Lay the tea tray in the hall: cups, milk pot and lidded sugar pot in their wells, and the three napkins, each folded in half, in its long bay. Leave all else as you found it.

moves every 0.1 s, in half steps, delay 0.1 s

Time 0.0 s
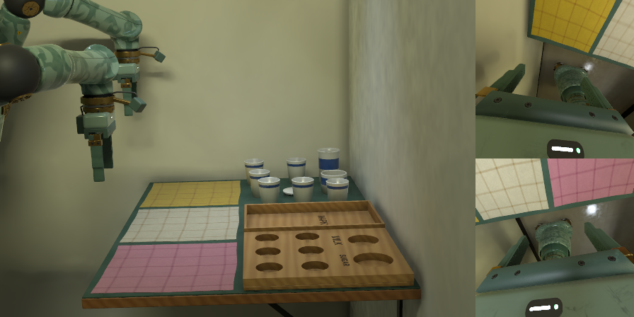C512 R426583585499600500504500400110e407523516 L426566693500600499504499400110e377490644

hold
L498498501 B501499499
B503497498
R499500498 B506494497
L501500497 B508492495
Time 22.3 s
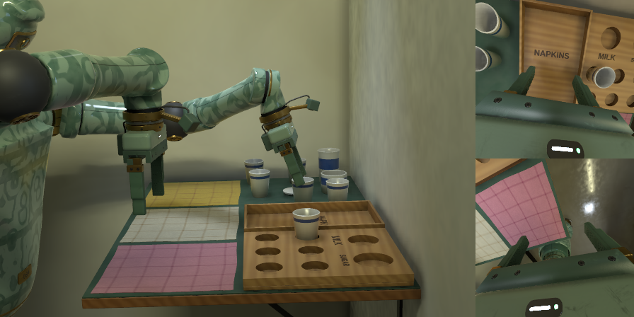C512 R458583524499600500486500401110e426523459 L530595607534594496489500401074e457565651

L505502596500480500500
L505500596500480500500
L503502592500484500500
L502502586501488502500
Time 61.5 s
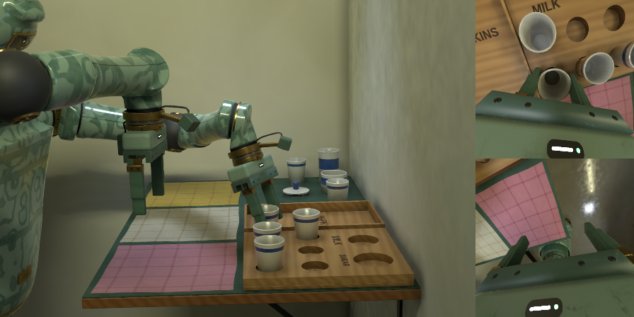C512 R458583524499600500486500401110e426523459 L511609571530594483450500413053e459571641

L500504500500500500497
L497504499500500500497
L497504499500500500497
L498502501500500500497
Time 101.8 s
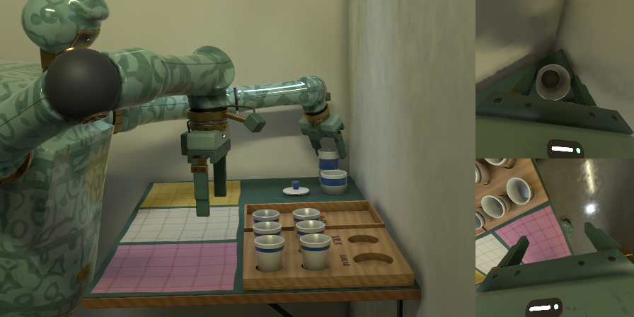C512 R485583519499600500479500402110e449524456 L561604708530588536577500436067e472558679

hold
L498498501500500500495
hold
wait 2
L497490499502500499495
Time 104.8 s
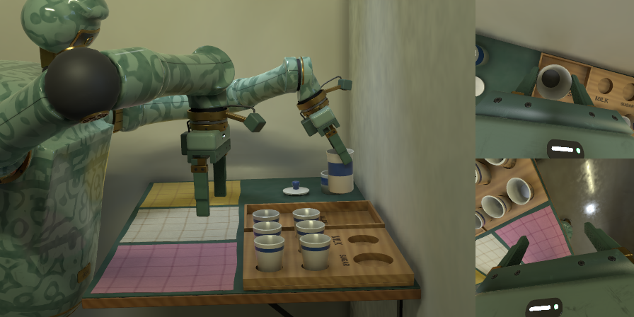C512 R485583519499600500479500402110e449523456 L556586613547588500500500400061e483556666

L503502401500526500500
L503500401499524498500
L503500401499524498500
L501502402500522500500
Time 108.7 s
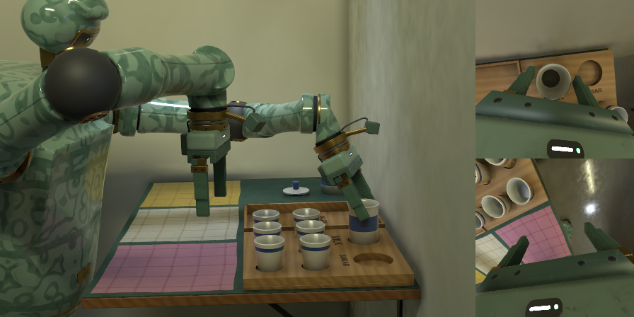C512 R485583519499600500479500402110e449523456 L559602563544588484466500406076e496564631

hold
hold
L496488500
L493476504
L486460513
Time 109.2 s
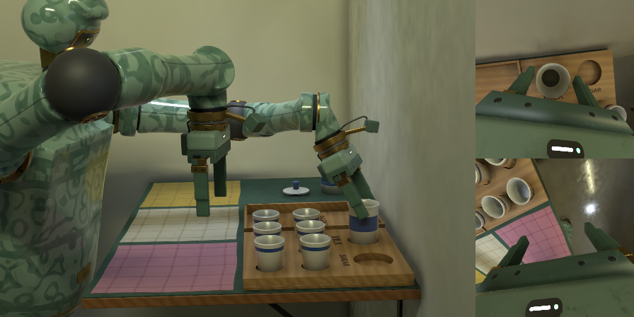C512 R485583519499600500479500402110e449524456 L559600563544588484466500406076e496563632

L485452528
L486458554500498500500
L488476580500494500509
L494492597498490501500
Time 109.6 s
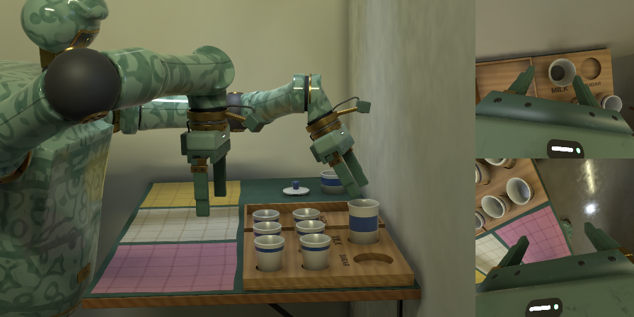C512 R485583519499600500479500402110e449523456 L556592571545588485467500406080e495560638

L497502604499486503500
L499508607501484502500
L497510608501482502500
L497508608500480504500
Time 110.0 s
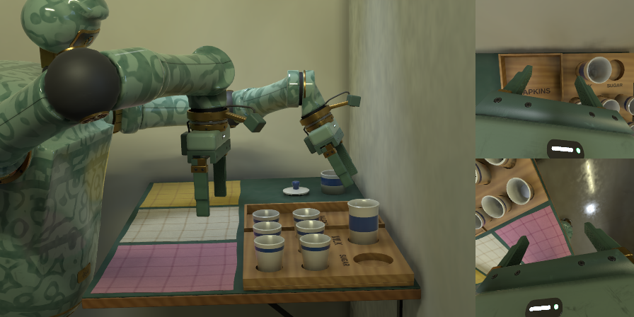C512 R485583519499600500479500402110e449524456 L555593597546588490479500402085e488560658

L499508607500478504500
L498508606501478502500
L499508607501478502500
L499508607501478502500
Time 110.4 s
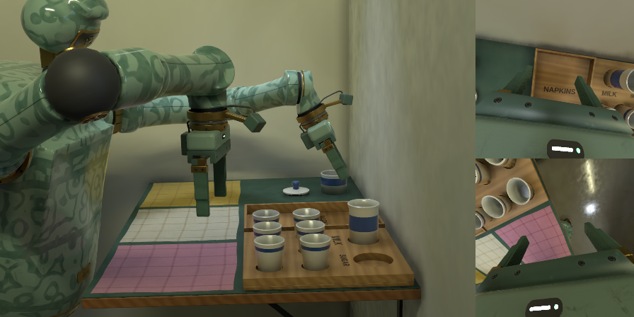C512 R485583519499600500479500402110e449524456 L555595620545589497495499400085e480560671

L498510606501478502500
L498508606499480503500
L498506606499480503500
L497508608501480502500
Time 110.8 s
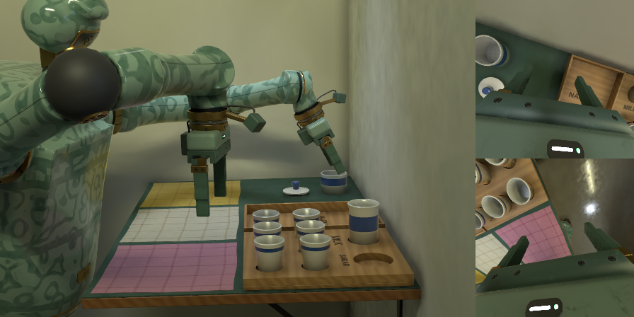C512 R485583519499600500479500402110e449524456 L555596640544590503509499400085e473560678

L496508606501482502500
L498506601501486502500
L497506595500488500500
L498506583500492500500
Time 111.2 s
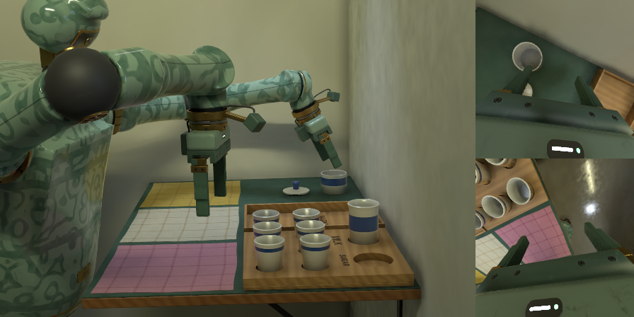C512 R485583519499600500479500402110e449524456 L554598663542591508521499402085e466559684

L498504568500496500500
L499502547
L499502530502498499500
L500500513
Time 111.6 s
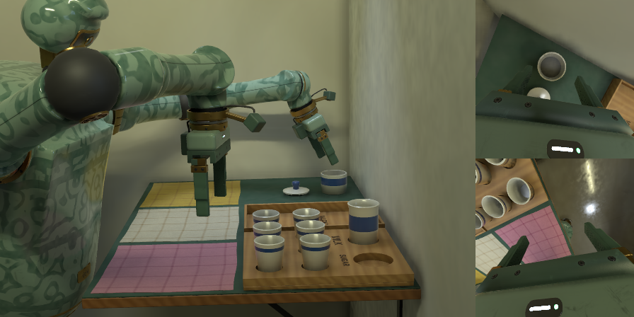C512 R485583519499600500479500402110e449524456 L554599676541591509524499403085e462559687

hold
hold
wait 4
L499500498
hold
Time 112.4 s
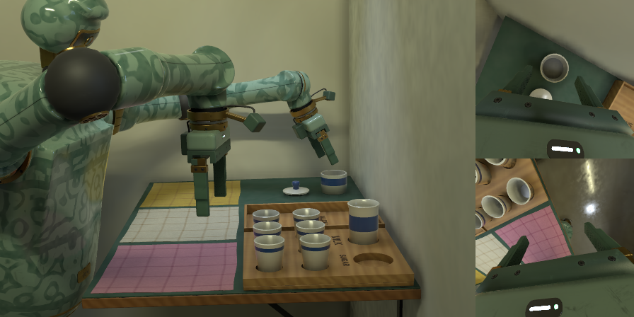C512 R485583519499600500479500402110e449523456 L554599677542590510524500403085e462559687

hold
hold
L501506502
L505516502
L510528502
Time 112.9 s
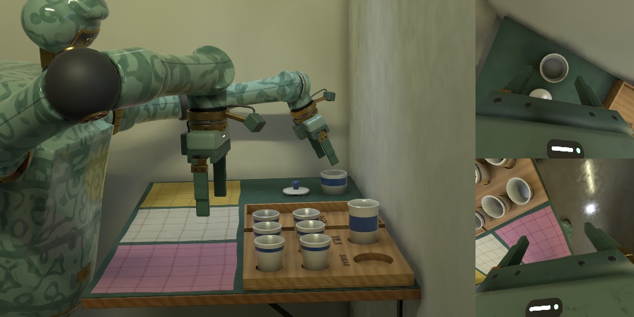C512 R485583519499600500479500402110e449523456 L555601677542590510524500403085e462560687

L513540503501500502500
L515544504e513508489
L515544504
L513532503
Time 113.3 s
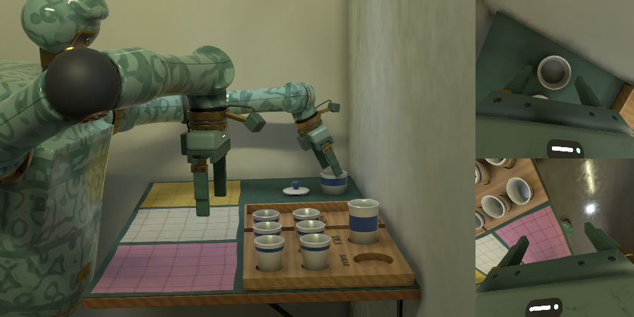C512 R485583519499600500479500402110e449523456 L558610678541591510524500403085e465562685

L507522501
hold
hold
hold
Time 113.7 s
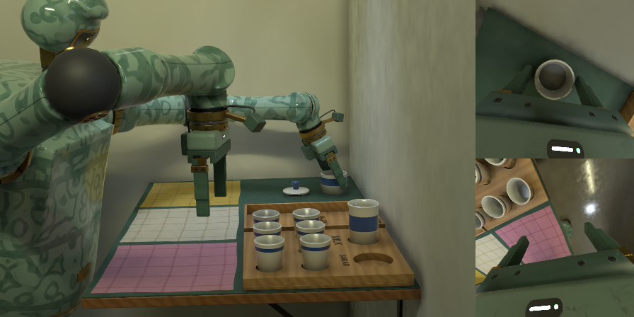C512 R485583519499600500479500402110e449523456 L559614678541591510524500403085e466563684

L500498500500500500495
hold
L498498501500500500495
hold
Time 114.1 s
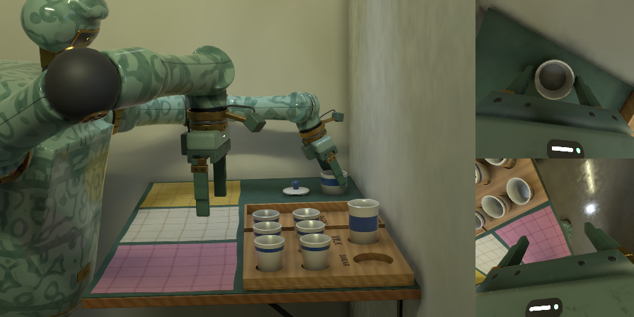C512 R485583519499600500479500402110e449523456 L559614678541591510524500403075e466563684

L498500501500500500495
L499500498
L499498498500500500495
hold
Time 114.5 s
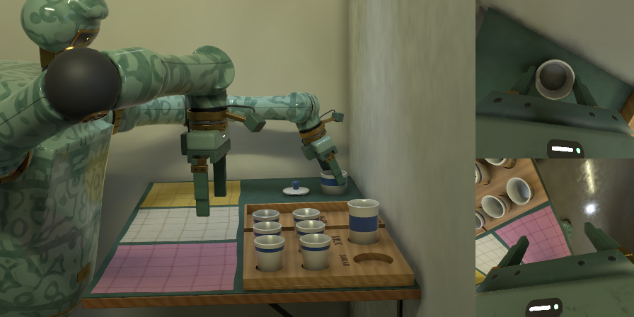C512 R485583519499600500479500402110e449523456 L559614678540591510524500403070e466563684

L500498500500500500495
hold
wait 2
L498490501
L497480499
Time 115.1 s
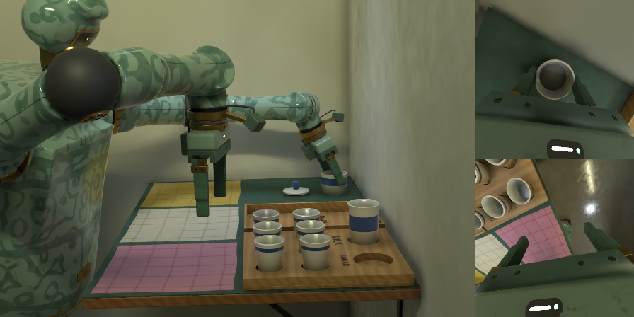C512 R485583519499600500479500402110e449523456 L559614678540591510524500403067e466563684

L496464500
L494448496
L494440478500502500500
L495440458500506500500
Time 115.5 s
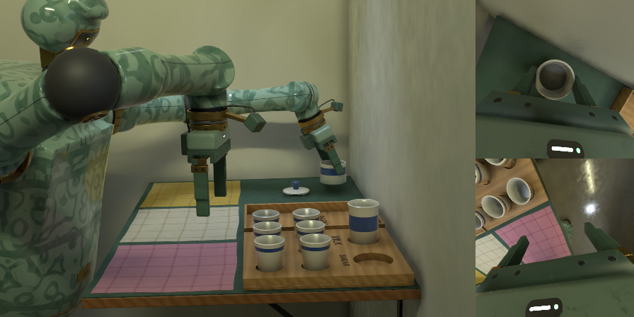C512 R485583519499600500479500402110e449523456 L559605677540591510524500403067e466561684

L496454433500508500500
L494468416500510500500
L496478406500512500500
L496482402500512500500
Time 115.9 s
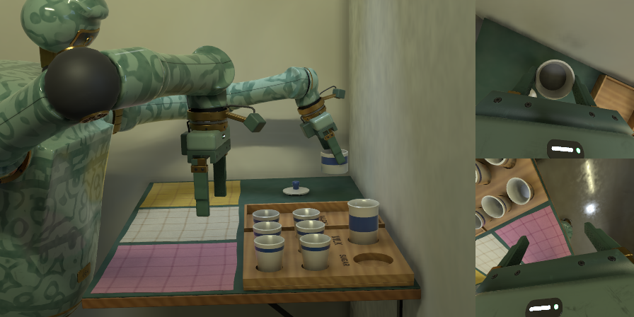C512 R485583519499600500479500402110e449523456 L558596659541591507516501401067e469559681

L496482402499514498500
L495484402499514498500e528492475
L495484404498516501500
L496482402498516501500
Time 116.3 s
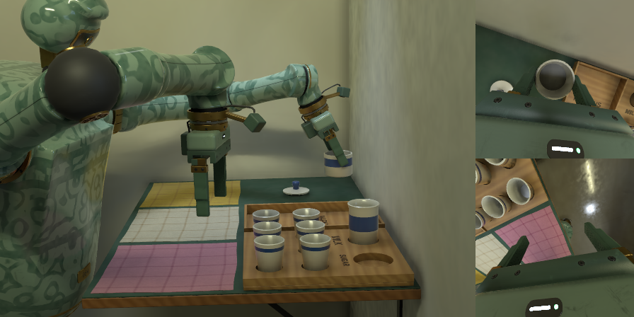C512 R485583519499600500479500402110e449523456 L557593640542591503508500400067e474558677

L496484402500516500500
L496484402500518500500
L496484402500518500500
L495484402500518500500
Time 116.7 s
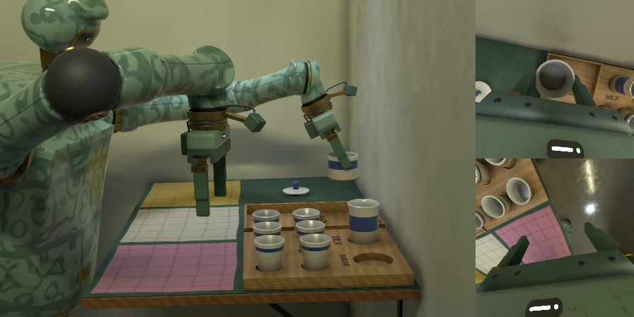C512 R485583519499600500479500402110e449523456 L557590619542591498495500400067e482557669

L495482402499518498500
L496484402499518498500
L496486402500518500500
L497486403500518500500
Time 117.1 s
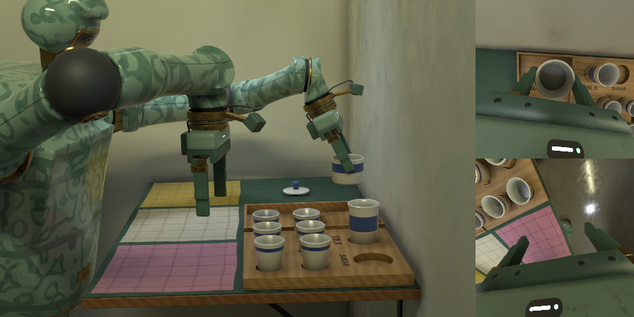C512 R485583519499600500479500402110e449523456 L557587595541591492480500402067e491556654

L497488403499516498500
L496490402499516498500
L498490401499518498500
L499492402499516498500
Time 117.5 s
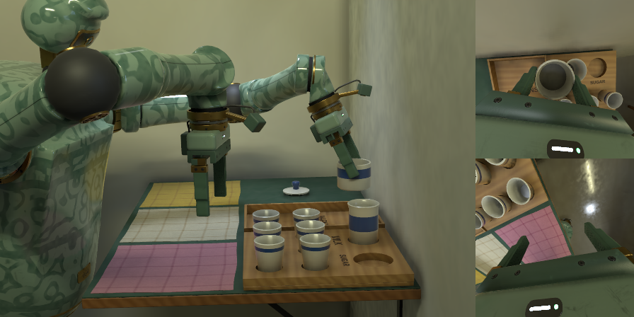C512 R485583519499600500479500402110e449523456 L556585573540591486467500406067e496555638

L499494402500516500500
L498496401500514500500
L499496402499514498500
L500498404499514498500
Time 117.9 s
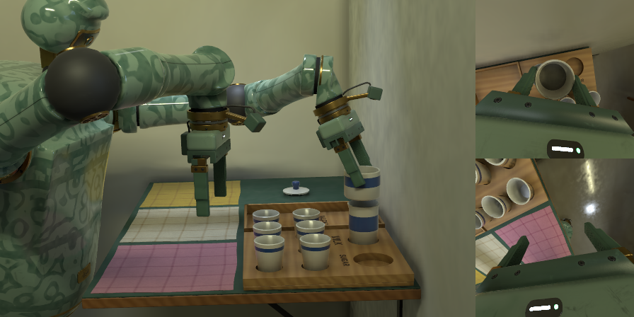C512 R485583519499600500479500402110e449523456 L557584552538591482457500410067e497553620

L500512409499512498500
L502532421499510498500
L499556453499508498500
L499570485499506498500
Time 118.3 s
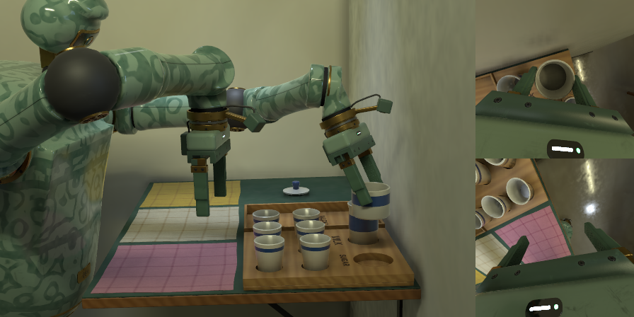C512 R485583518499600500479500402110e449523456 L557591535537591479450500413067e496556605

L500568500
L501556502498502501500
L498538501
L499522503
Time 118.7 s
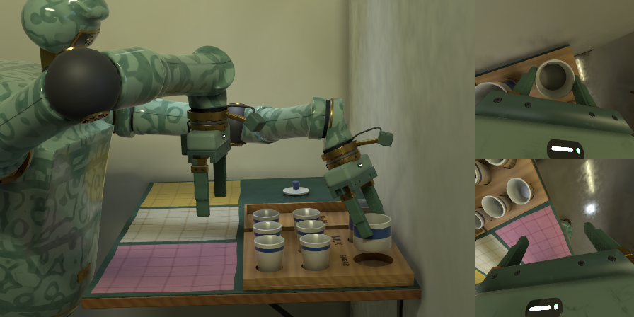C512 R485583519499600500479500402110e449524456 L557604535536591478448500414067e495563606

L499508503
L498502501
hold
hold
hold
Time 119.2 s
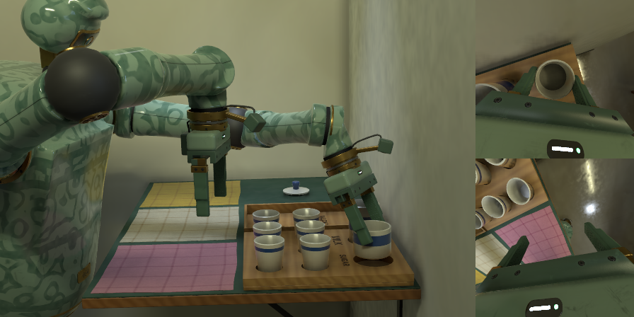C512 R485583519499600500479500402110e449524456 L557606535536591478448500414067e495564606

L500502500
L500506500
L501508502
L501508502
L499508503
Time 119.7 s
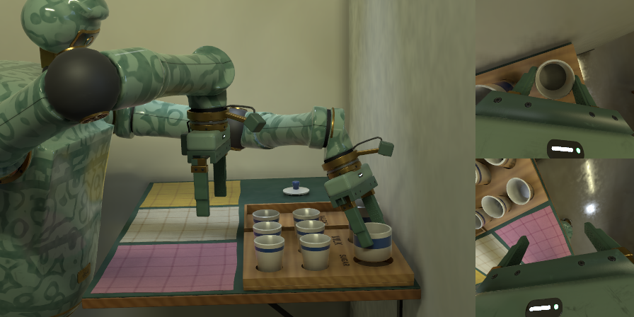C512 R485583519499600500479500402110e449524456 L557607536536591478448500414067e495565606

L498508501
L498506501
L500506500
L500506500
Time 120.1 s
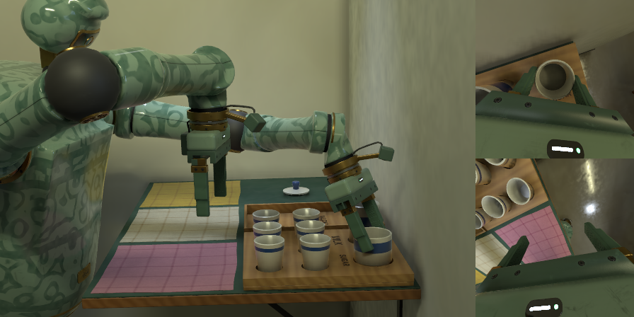C512 R485583519499600500479500402110e449524456 L557609536536591478448500414067e495566606

L497506499
L498506501
L498506501
hold
